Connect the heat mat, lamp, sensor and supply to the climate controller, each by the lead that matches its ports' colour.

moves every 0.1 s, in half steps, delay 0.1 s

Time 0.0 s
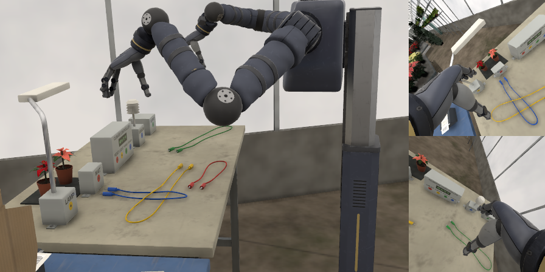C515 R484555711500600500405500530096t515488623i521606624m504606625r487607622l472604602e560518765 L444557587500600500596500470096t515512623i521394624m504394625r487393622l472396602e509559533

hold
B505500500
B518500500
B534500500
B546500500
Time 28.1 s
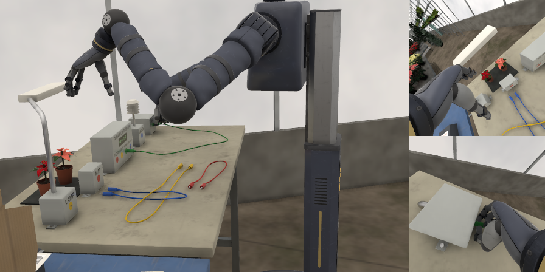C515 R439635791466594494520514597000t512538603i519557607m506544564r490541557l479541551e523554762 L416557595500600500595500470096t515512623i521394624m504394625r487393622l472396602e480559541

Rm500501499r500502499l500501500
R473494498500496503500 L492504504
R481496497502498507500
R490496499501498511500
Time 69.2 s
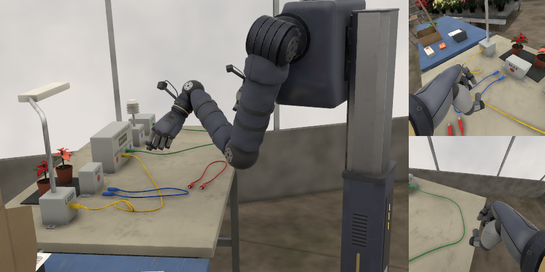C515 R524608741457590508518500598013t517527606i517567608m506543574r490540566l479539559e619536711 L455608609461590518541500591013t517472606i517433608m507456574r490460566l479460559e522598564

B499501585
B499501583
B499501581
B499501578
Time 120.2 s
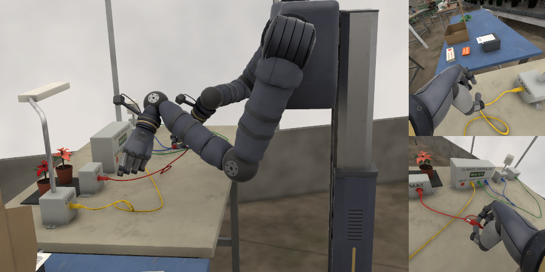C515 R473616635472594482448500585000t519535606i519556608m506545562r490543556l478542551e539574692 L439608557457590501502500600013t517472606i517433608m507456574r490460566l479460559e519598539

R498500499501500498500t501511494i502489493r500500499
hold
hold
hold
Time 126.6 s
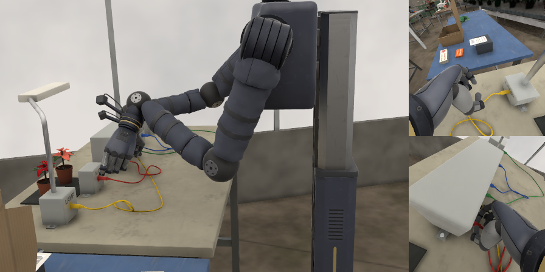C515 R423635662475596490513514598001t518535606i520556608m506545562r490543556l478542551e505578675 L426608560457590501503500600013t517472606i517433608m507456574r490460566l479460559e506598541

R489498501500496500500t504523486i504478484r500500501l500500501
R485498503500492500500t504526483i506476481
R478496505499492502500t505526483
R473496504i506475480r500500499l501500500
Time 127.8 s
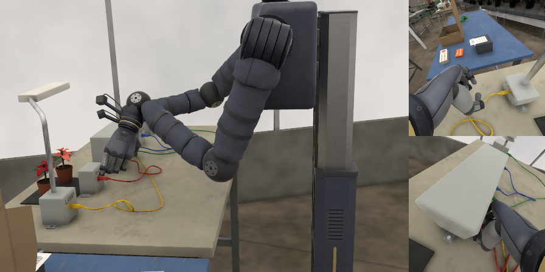C515 R419635663467594490509514599000t513537605i519556608m506545563r490543556l478542551e504578675 L426608559457590501503500600013t517472606i517433608m507456574r490460566l479460559e506598541

R511502496500502516500
R507500498
Rt505521486i505477484m500500499r500501499l500500499
R502500501t505517489i504481487m500501498r500501498l500501498
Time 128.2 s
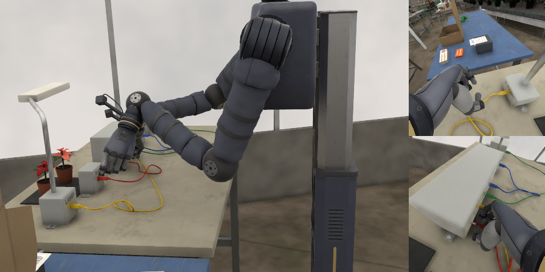C515 R420635663459590490509515599000t515537605i519556608m506545563r490543556l478542551e509580677 L426608559457590501503500600013t517472606i517433608m507456574r490460566l479460559e506598541

R500500500t504513492i503485490
R500500500t504512494i503487492
Rr500500501l500500501
hold
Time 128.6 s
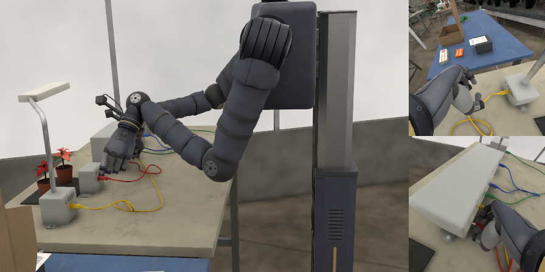C515 R420635663459591490509514599001t514536606i518556608m506546561r490544554l478543549e509580677 L426608559457590501503500600013t517472606i517433608m507456574r490460566l479460559e506598541

Rm500499501
R503500500
R515500497t503510495i502489494l501499500e509498511
R532500496i502490494e520500517
R548500493t503509496e530504520
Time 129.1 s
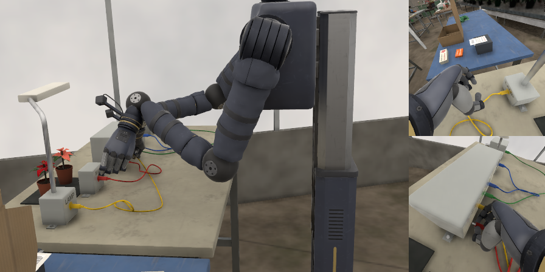C515 R421635663459591490509514599000t514535606i518556608m506545562r490544555l478542550e510580678 L426608559457590501503500600013t517472606i517433608m507456574r490460566l479460559e506598541

R555500494t503508496i502491495e536506522
R551500504504502498500
R549502520508504494500t502508496
R556502533511504491500t504508497
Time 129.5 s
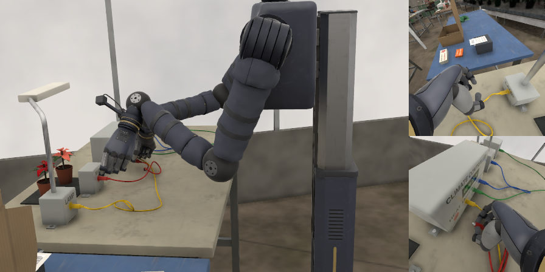C515 R432635662459591492509513599001t514535606i519556609m506545562r490544555l478542550e517581682 L426608559457590501503500600013t517472606i517433608m507456574r490460566l479460559e506598541

R566504542513506490500
R571512543513506490500
R566522540512506489500e535494524
R547532528t502508496e524496515
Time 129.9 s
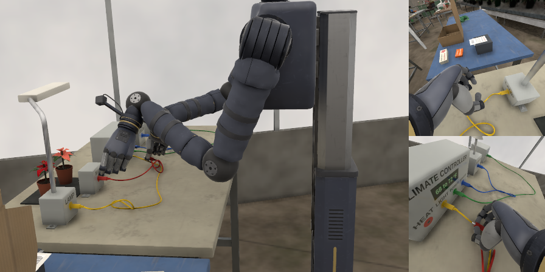C515 R445636671465594501514504599001t516534606i519556609m506545562r490544555l478542550e525580688 L426608559457590501503500600013t517472606i517433608m507456574r490460566l479460559e506598541

R524538515503502497500e516502503
R509526505
hold
Rt501509496
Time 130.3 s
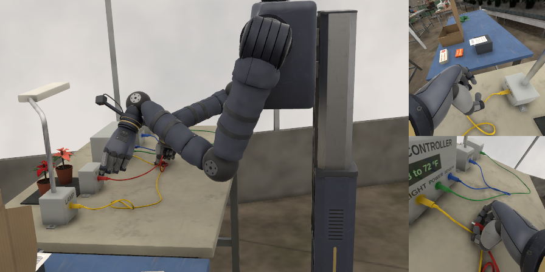C515 R451642675468595505516500599001t517534606i519556609m506545562r490544555l478542550e529580689 L426608559457590501503500600013t517472606i517433608m507456574r490460566l479460559e506598541

Rt502510496i502489494
Rt502512495i502488493
Rt502512494i501488492m500500501
Rt501508496i498493494m500499503r500499502l500499501
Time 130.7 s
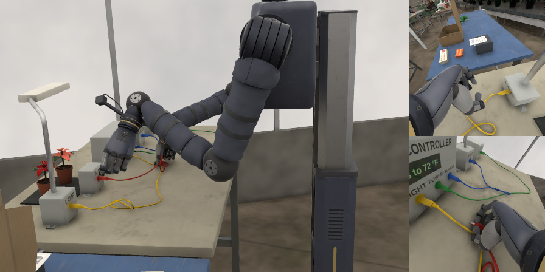C515 R452642675468595505516500599001t517534606i522556609m506545562r490544555l478542550e529580689 L426608559457590501503500600013t517472606i517433608m507456574r490460566l479460559e506598541

Rt501499499i499503498m500498507r500497506l501498505
R500500500t501493502i499510499m500500508r500498506l501497506
Rt501492501i499510500m500500509r500498508l501499507
Rt500492501i499508500
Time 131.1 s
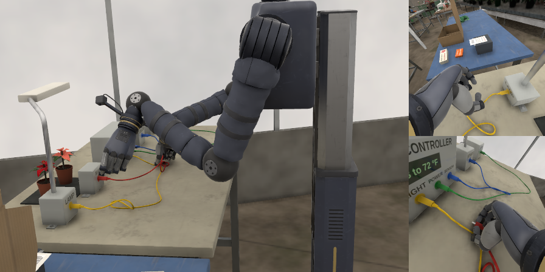C515 R452642675468595505516500599004t517533605i518560607m507543568r490541560l479539555e529580689 L426608559457590501503500600013t517472606i517433608m507456574r490460566l479460559e506598541

Rt500495500i500503500r500499503
Rr500500501l500500501
Ri500499500r500500501
hold
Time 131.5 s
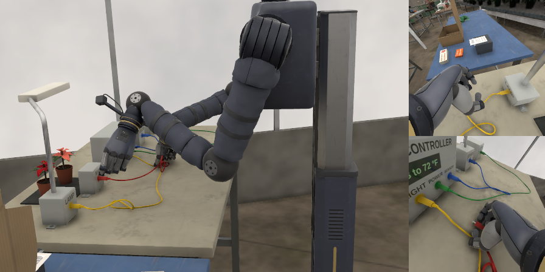C515 R452642675468595505516500599015t518525606i518567607m506544574r490540565l479539559e529580689 L426608559457590501503500600013t517472606i517433608m507456574r490460566l479460559e506598541

R500498500
Rt500500501
R500498500
Rt500502500
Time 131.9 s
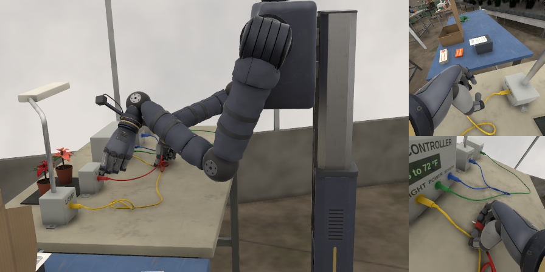C515 R452642675468595505516500599015t518525607i517567607m506544574r490540566l479539559e529580689 L426608559457590501503500600013t517472606i517433608m507456574r490460566l479460559e506598541

R500502500
R500504500
R500506500
hold
hold
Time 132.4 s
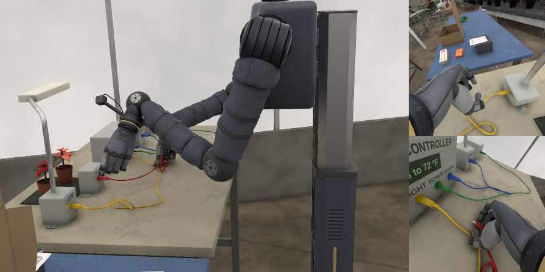C515 R452642675468595505516500599014t518527606i517567607m507544574r490540566l479539559e529580689 L426608559457590501503500600013t517472606i517433608m507456574r490460566l479460559e506598541

Rt499501500
Rt500505500i501496501
R503506500500504500500
R506506499500506500500i500495500
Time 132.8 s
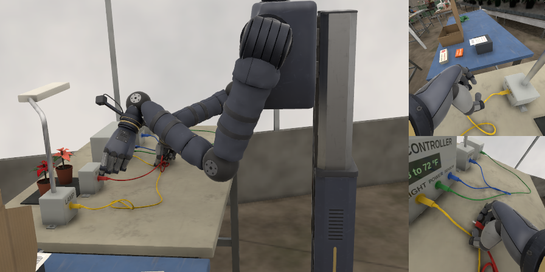C515 R452642675468595505516501599011t518528607i518565608m507544574r490540566l479539559e529580689 L426608559457590501503500600013t517472606i517433608m507456574r490460566l479460559e506598541

R511506499501510498500i500495500
R514504499501512498500t499502500i500495500
R515504497500514500500t499502500i501495500
R513502497500512500500t499503500i501495500
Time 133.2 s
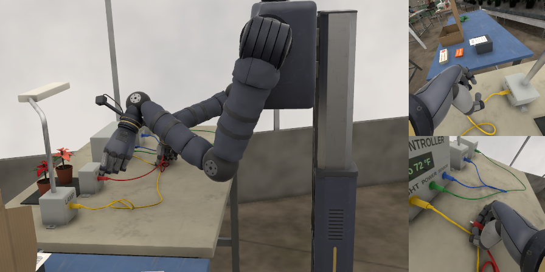C515 R453643675468595507523500597005t519532606i518559608m507544574r490540566l479539559e529581688 L426608559457590501503500600013t517472606i517433608m507456574r490460566l479460559e506598541

Rt499500500i500499500
R503494500t499504498i500495498m500500499r500500499
R501478498t500510495i501491494m500500497r500500497l500500498
R493456496t501512495i502489494l501500497
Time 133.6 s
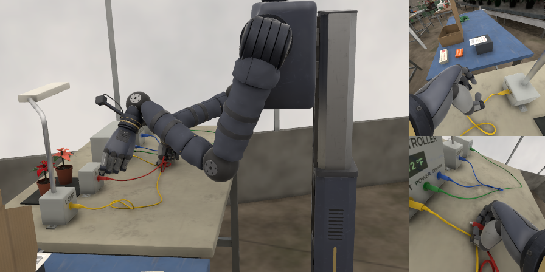C515 R455642674469595509527500596002t518533606i518556608m507544574r490540566l479539559e529582687 L426608559457590501503500600013t517472606i517433608m507456574r490460566l479460559e506598541

R483440489499498502500t500506497i501494496m500500497r500500497e481486510
R471438473494494501500t500504498i501495498m500500497r500500497l501501497
R453448453487490503500m500500497r500500497
R440472444483486504500m500500497r500500497l500500498
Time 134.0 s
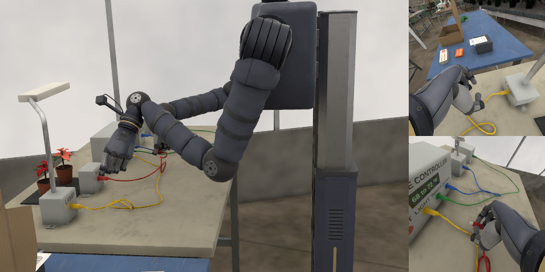C515 R450630670468595505524503597001t518534606i519556608m507544570r490540562l479540555e526580689 L426608559457590501503500600013t517472606i517433608m507456574r490460566l479460559e506598541

R433502449483486504500i501494497m500500497r500500497l500500498
R437522463487490503500t500505497m500500497l500500498
R451528480m500500497r500501498l500501498
R470522493t501506497i502492496m500500497
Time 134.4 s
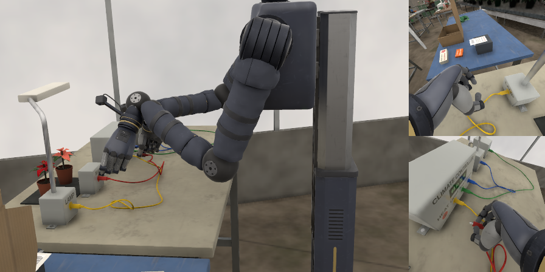C515 R437631660466594493516514598001t517534606i518557608m507544566r491540559l479540553e517581682 L426608559457590501503500600013t517472606i517433608m507456574r490460566l479460559e506598541

R488512498t501507497i502491495m500501498r499501498l500501499
Rt501506497i501492495m500501498l500501499e497494503
Rt500504498i500494497r499501499
R499498502t501504498l500501499
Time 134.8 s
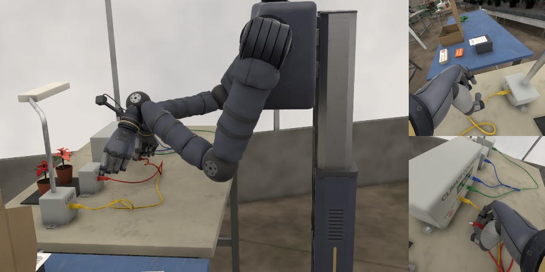C515 R434633660466594493516514598001t518534606i518556608m507545563r490541557l478541551e515581680 L426608559457590501503500600013t517472606i517433608m507456574r490460566l479460559e506598541

R500500500500498500500r500502499
hold
hold
R478504505500510497500
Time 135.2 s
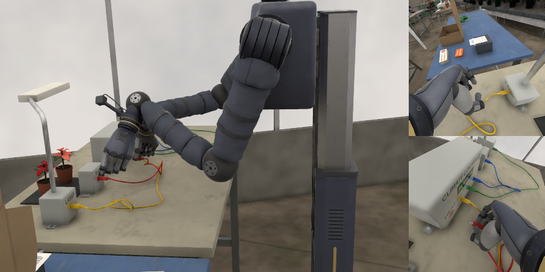C515 R434633660466594492515514598002t518534606i518556608m507545563r490543556l478542551e515581680 L426608559457590501503500600013t517472606i517433608m507456574r490460566l479460559e506598541

R454508508498520496500
R451506506498516496500i501493496
R459502505t500506497i502492495
R471500504t500505498i501493496
